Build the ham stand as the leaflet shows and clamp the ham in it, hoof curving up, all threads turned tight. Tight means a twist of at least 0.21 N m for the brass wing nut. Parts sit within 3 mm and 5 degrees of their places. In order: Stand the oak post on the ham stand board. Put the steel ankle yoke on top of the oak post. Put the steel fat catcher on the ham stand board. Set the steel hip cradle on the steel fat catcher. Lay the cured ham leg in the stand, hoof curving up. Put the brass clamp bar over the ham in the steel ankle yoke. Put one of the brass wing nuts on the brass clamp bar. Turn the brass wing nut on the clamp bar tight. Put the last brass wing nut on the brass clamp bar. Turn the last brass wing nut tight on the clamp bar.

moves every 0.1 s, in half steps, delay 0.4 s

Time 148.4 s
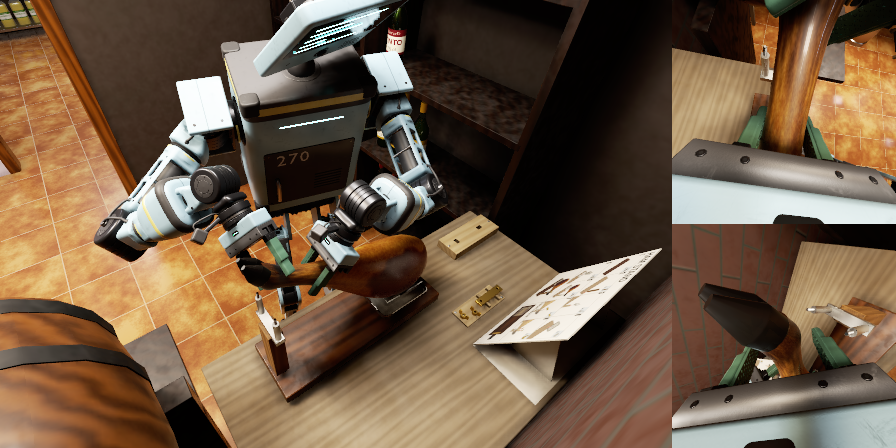C545 R475649352553562442431572514075e382656394 L485663365446577467448500585046e560658434

hold
R500498500500500500460
R500498500500500500460
R500498503500500500460
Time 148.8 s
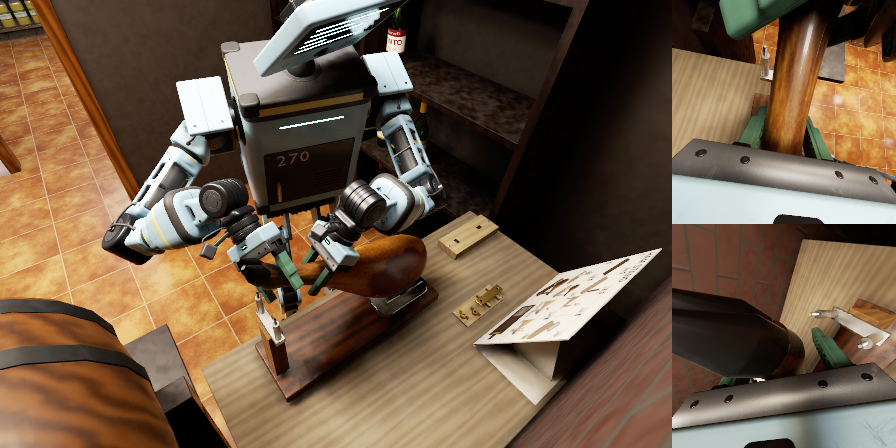C545 R477651350553562442432572514075e384658394 L485663365446577467448500585046e560658434

R500498503500500500460
R500500503500500500490
R500500503500500500490
R500500503500500500490
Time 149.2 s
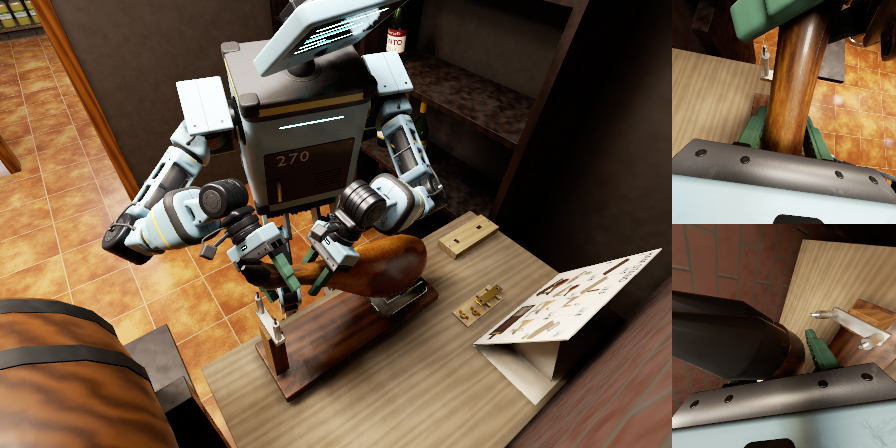C545 R477651350553562442432572514050e384658394 L484664365446577467448500585046e560658434

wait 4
R484500521500508500500 L496494518500508500500
R471500536500514500500 L486494531500514500500
R473498532500512500500 L487494527501512499500
R487498513 L496494510
R514500478501492501500 L516494482503492500500
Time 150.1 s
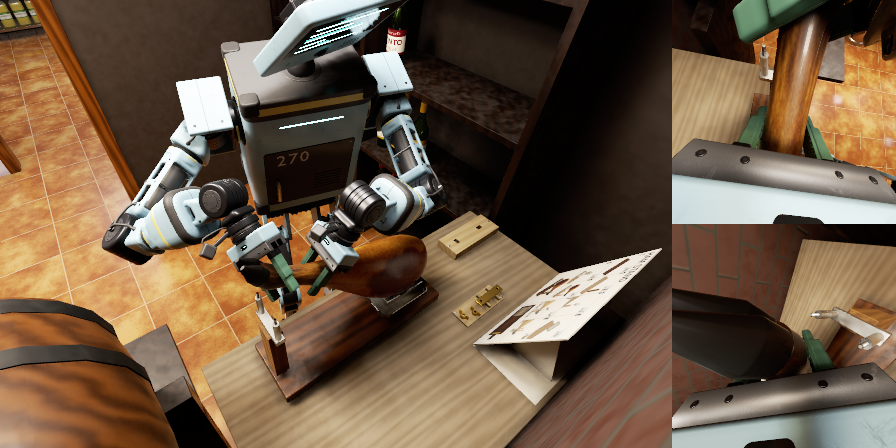C545 R476651352552562441432572515050e383658395 L484664366445577468450500586046e560659434

R536498451501482501500e521492485 L532494458503482500500
R534498452501482501500e521490485 L530494459503482500500
R520498472499490501500e513494490 L520492475501488501500
R496496501497500500500 L503492500500500500500
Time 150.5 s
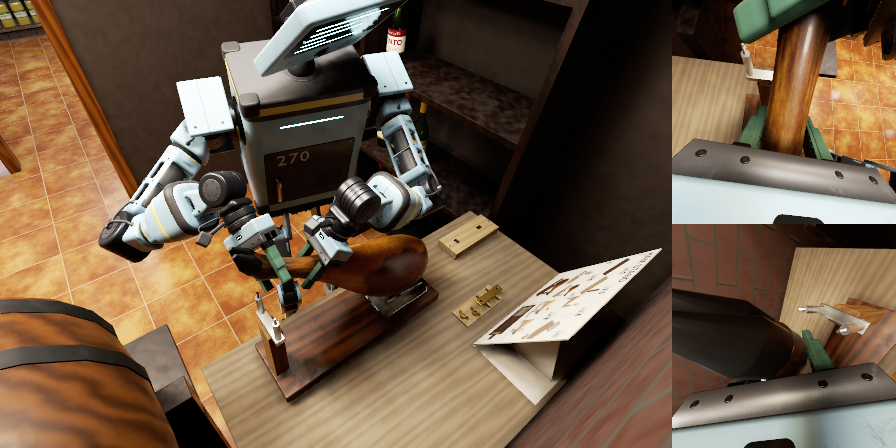C545 R474651354551561439433572517050e382658395 L482664368445577469452500588046e560659434

R480496520497508500500 L491492517500508500500
R481496518 L491492517501508499500
R491496508500502500500
hold
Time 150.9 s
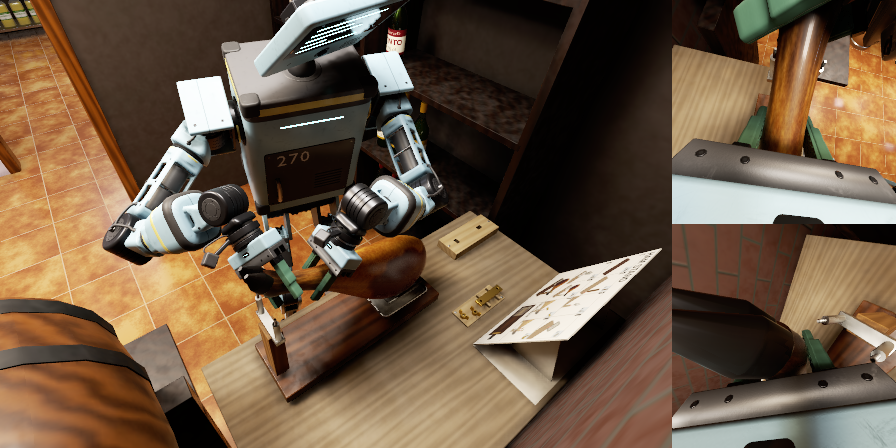C545 R479651348555562444431572512050e384657394 L485664363447577466445499584046e560658434

hold
hold
hold
hold
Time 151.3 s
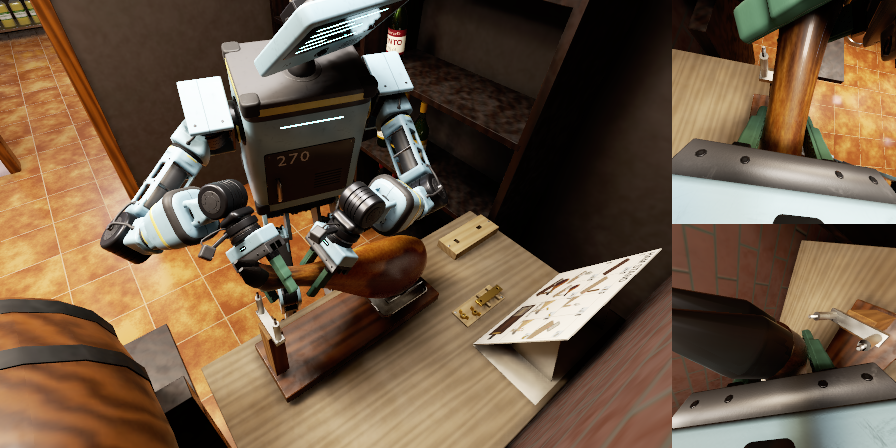C545 R477651350553562442432572514050e383657394 L484664365445577468448499586046e560658434

R513496482500492500500 L514492483500492500500
R527496465500484500500 L526492469500484500500
R533496459497482500500 L529492464501482499500
R526496466497486500500 L523492469501486499500e496492496
R503494494499498499500 L507492493500498500500
R481494521499508499500 L491490520500508500500
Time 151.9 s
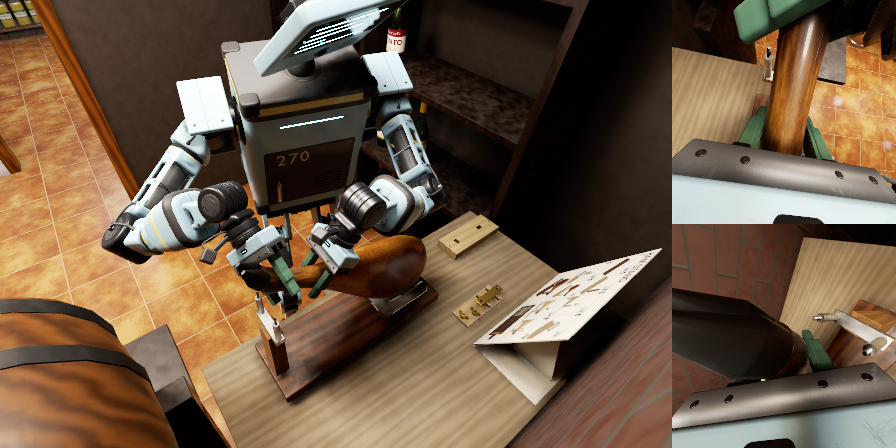C545 R480651346556562445431572511050e386657393 L486664362447577465444499583046e560657433

R469494536499514499500 L483490531500514500500
R466496539499516499500 L481492535501516499500
R467498538499514499500 L483494534501516499500
R470498538499514499500 L483494534501514499500
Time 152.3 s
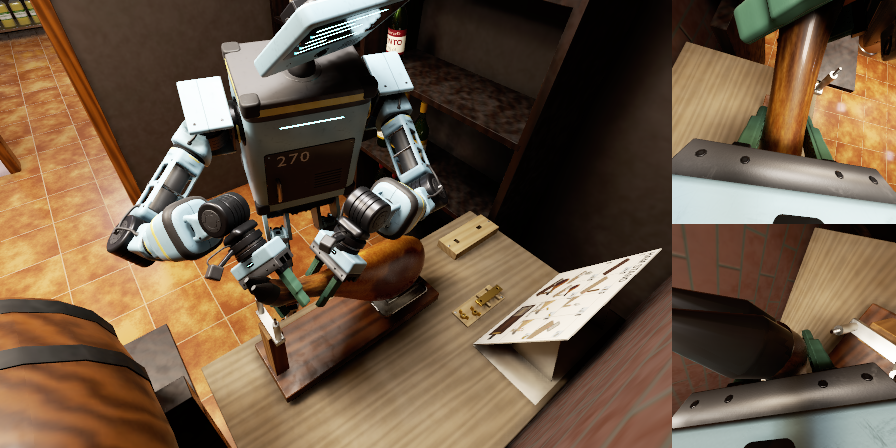C545 R480651345556562446431571510050e387657392 L486664361447577464442499582046e559658433

R471498536500514500500 L486494531501514499500
R477498528503510500500 L488494525503512500500
R496498504503502500500 L503494503503502500500
R513498482501494501500 L514494483503494500500
